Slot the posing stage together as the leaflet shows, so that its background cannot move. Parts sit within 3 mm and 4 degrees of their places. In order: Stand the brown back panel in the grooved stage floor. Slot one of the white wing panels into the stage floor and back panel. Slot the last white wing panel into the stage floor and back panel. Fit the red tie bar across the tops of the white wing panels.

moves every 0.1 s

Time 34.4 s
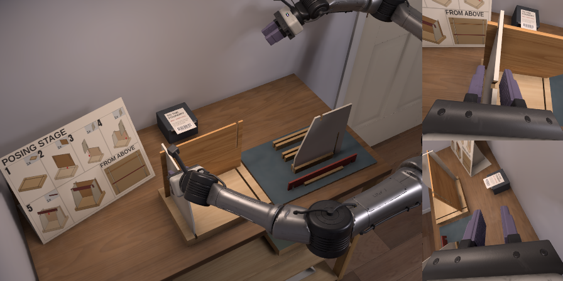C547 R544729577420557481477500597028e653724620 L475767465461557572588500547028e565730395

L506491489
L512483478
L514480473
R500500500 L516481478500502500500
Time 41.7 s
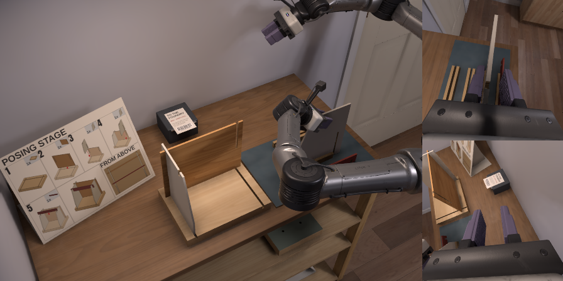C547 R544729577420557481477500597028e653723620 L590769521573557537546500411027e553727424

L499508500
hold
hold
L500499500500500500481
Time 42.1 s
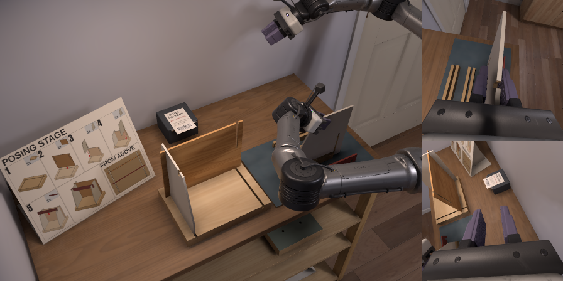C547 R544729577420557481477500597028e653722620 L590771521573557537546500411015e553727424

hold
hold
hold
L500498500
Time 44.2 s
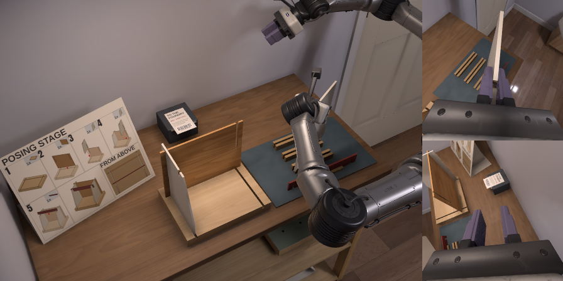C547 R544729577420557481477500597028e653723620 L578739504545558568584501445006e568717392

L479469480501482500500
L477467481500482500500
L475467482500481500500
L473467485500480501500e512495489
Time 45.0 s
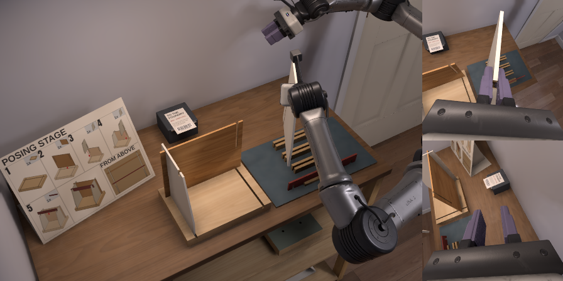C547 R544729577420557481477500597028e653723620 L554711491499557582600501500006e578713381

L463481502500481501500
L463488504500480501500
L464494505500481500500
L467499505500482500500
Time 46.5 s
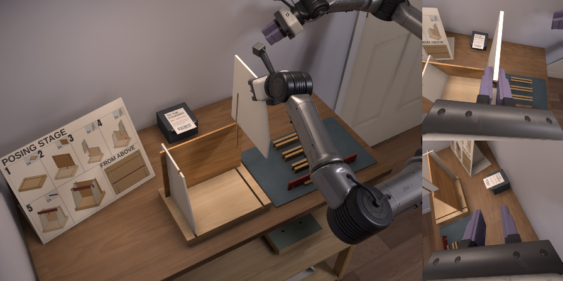C547 R544729577420557481477500597028e653723620 L528708494461557572588502547006e575705388

L501506500
L501506500
L500504500
L500503500
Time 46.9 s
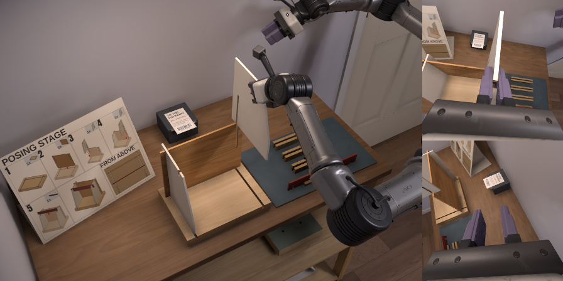C547 R544729577420557481477500597028e653723620 L529711494461557572588502547006e575706387

L500502500
L500503500
L500503500
L500502500
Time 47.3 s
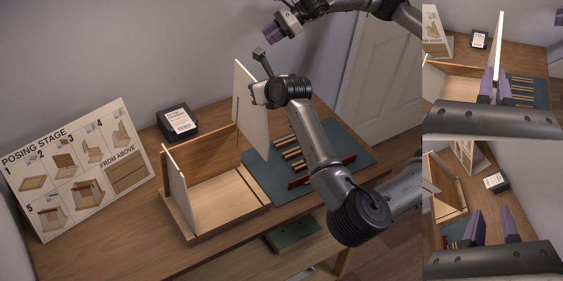C547 R544729577420557481477500597028e653723620 L529712494461558572588502547006e575707387

hold
hold
hold
L498508499
L497516499
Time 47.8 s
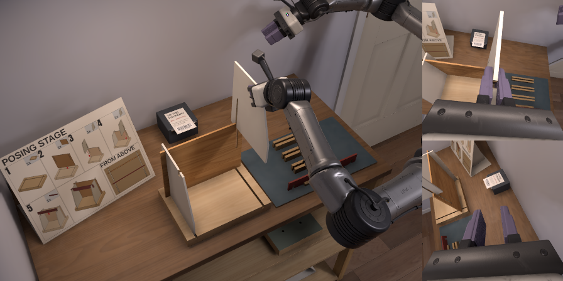C547 R544729577420557481477500597028e653723620 L528715494461557572588502547006e575708387

L498522500
L500524501
L500525500
L500524499
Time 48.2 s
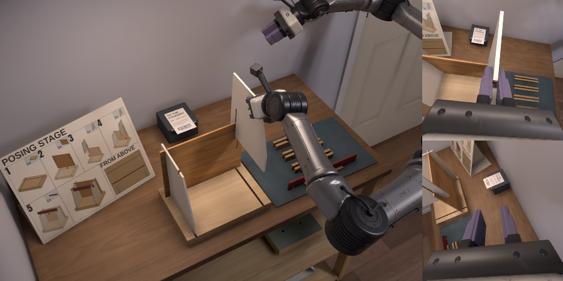C547 R544729577420557481477500597028e653723620 L528725494461557572588502547006e574712385

L501524498
L501523498e502506496
L500521500
L499517501
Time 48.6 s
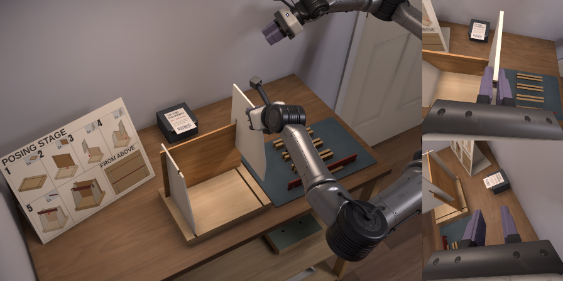C547 R544729577420557481477500597028e653723620 L528735494461557572589502546006e575715384

L500513501
L500507500
L500503500
hold
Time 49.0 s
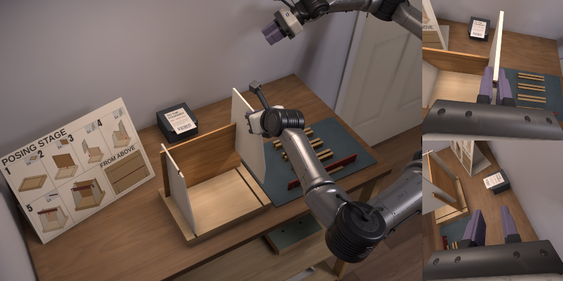C547 R544729577420557481477500597028e653723620 L528738494461557572588502547006e574716384

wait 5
L500500499
L501500499
L501501499
L500502500
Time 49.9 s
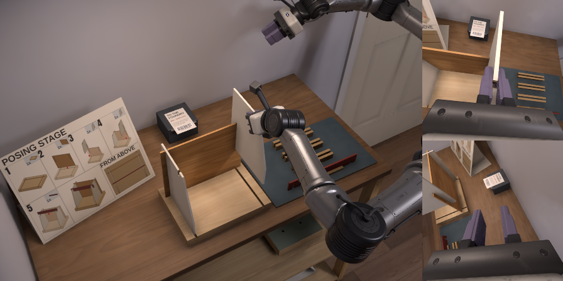C547 R544729577420557481477500597028e653723620 L528738493461557572588502547006e575717384

L500503500
L500503500
L500503500
L500503500
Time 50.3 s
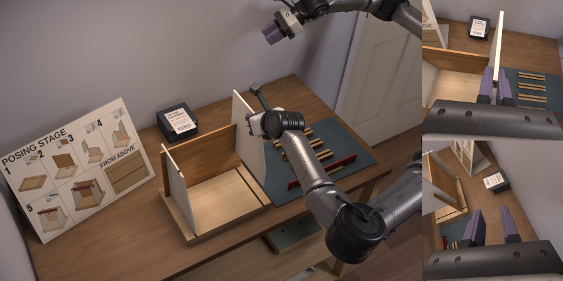C547 R544729577420557481477500597028e653723620 L528740494461558572589502547006e575717384

hold
hold
hold
L500510499
L500522499501500500500
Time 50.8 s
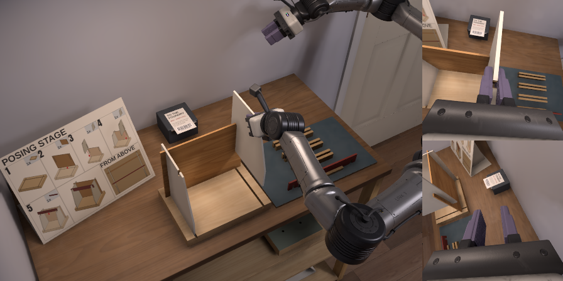C547 R544729577420557481477500597028e653723620 L528742493461557572589502546006e575718383

L500527499
L500527499501499500500
L500527499501499499500
L500526499501500499500
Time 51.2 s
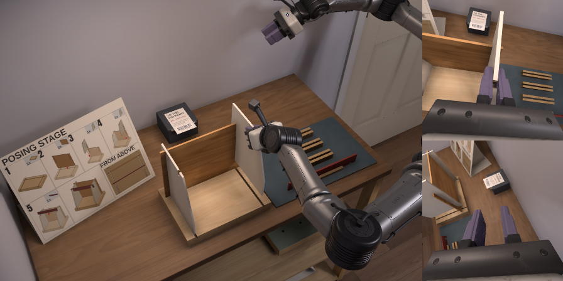C547 R544729577420557481477500597028e653723620 L528754493461556573588501547006e574722383

L500522499
L500518499
L500511499
L500505500
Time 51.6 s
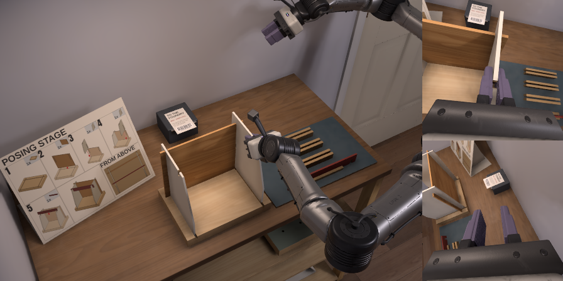C547 R544729577420557481477500597028e653723620 L528762493461556573588500547006e574725383

hold
hold
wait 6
L500500501
L500501501
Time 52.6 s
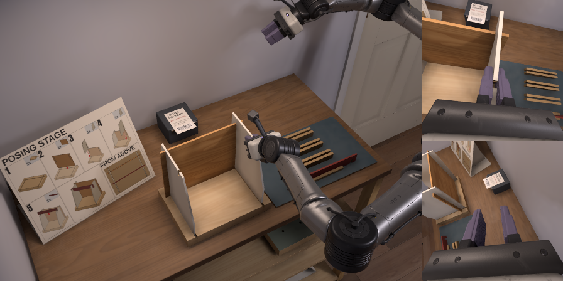C547 R544729577420557481477500597028e653723620 L528762493461556573588500547006e574725383

L500502500
L500502500
L500503500
L500503500
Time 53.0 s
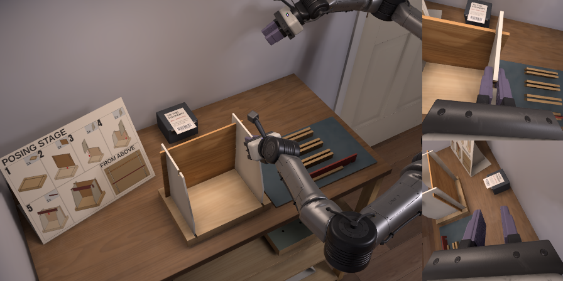C547 R544729577420557481477500597028e653723620 L528764493461556573588500547006e573725383

L500504500
hold
hold
hold
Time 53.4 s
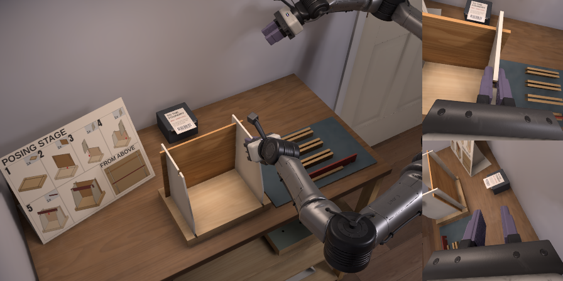C547 R544729577420557481477500597028e653723620 L528765493461556573588500547006e573725383

L499502500
L499505500499500500500
L500506501
L500505500500500500522
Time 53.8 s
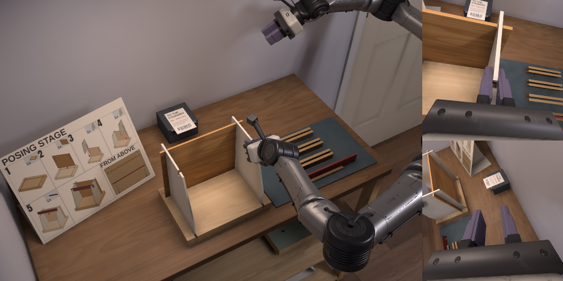C547 R544729577420557481477500597028e653723620 L528767493461557572588500547006e573726384

hold
hold
L500501500
hold
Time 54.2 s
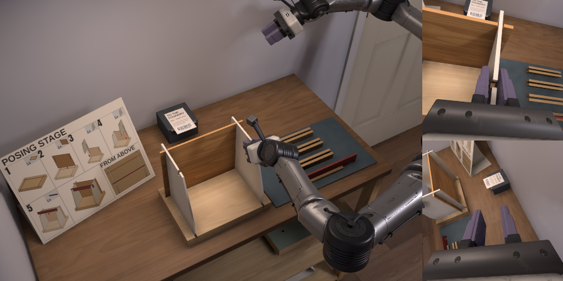C547 R544729577420557481477500597028e653723620 L528767493461557573588500547019e573726384

hold
hold
hold
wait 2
L506491488
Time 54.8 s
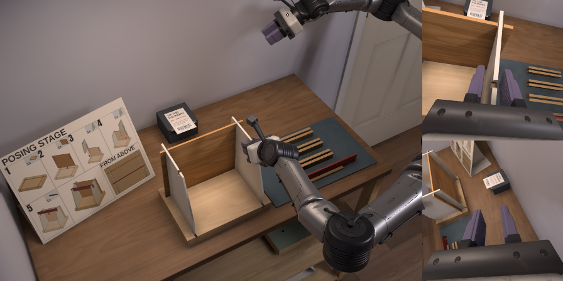C547 R544729577420557481477500597028e653723620 L528767493461557573588500547028e573726384

L513482477
L515479474
L516480479499502500500
L520481491499508499500
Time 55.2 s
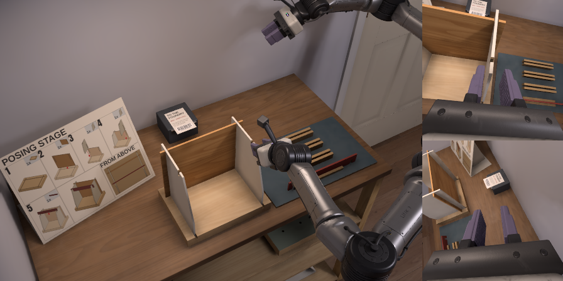C547 R544729577420557481477500597028e653723620 L535758483463557573589501545028e582730374

L525483503498513499500
L528482512497516499500
L531482516497518499500
L532483519497519499500
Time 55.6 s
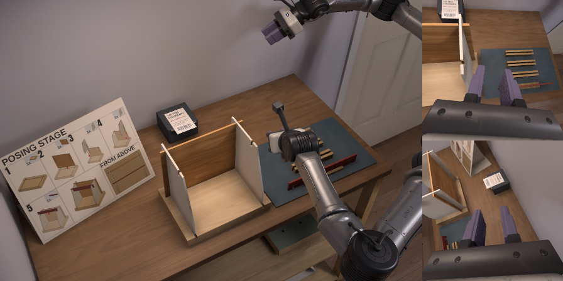C547 R544729577420557481477500597028e653723620 L548750488483561577598501521028e582728374

L532485521496519499500
L531489523496519499500e485479517
L531493524497519500500
L530498524497518500500
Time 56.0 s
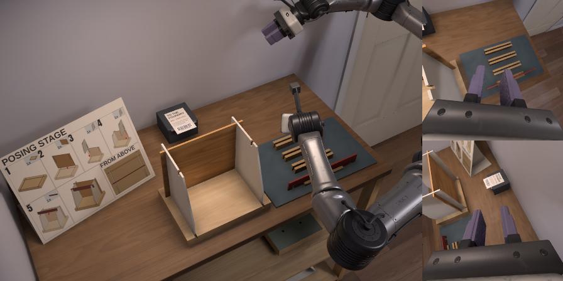C547 R544729577420557481477500597028e653723620 L562746498505565576600501493028e576720382

L530504523497519500500
L529511522497519500500
L528517520497519501500
L528523517497518501500
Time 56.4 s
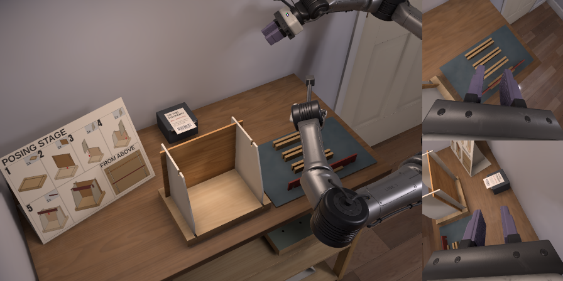C547 R544729577420557481477500597028e653723620 L575752507525569568594501465028e568716393

L528528515497518501500e484497528
L527533512497519501500
L526536509497519502500
L526540507497518502500
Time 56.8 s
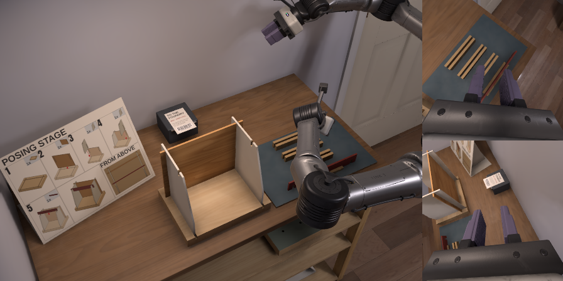C547 R544729577420557481477500597028e653723620 L586767512541573555580501440028e561717405

L526543505497518502500
L526546502497519502500e486514530
L525547500498518503500e488515530
L524548498498517503500e490519531
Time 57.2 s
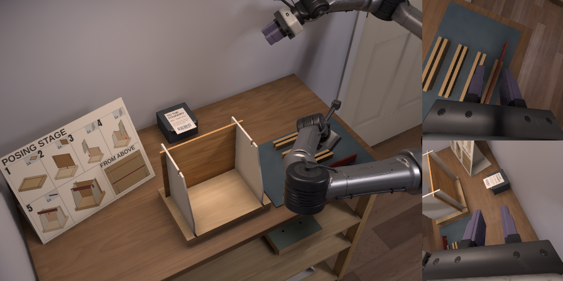C547 R544729577420557481477500597028e653723620 L598787513551576539560501420028e555724419

L523545497498516502500e491519528
L518535497498513502500
L512525497499509502500
L506513498
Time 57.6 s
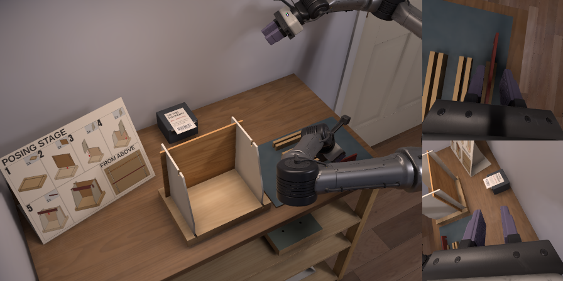C547 R544729577420557481477500597028e653722620 L605801512555578528546500411028e552731429

hold
L500500500
hold
L501501500
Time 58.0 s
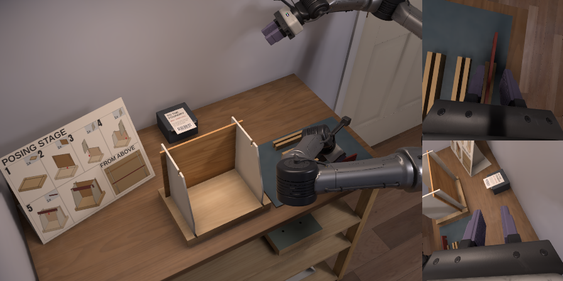C547 R544729577420557481477500597028e653723620 L605802512555579528546500411028e552731430

L505508503
L510516506
L514521508
L516523509500500500491
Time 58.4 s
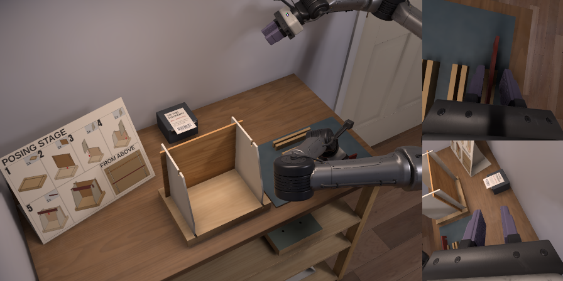C547 R544729577420557481477500597028e653722620 L610809514555579528546500411028e551735435

L514520507
L510515505e500506518
L505508503
hold
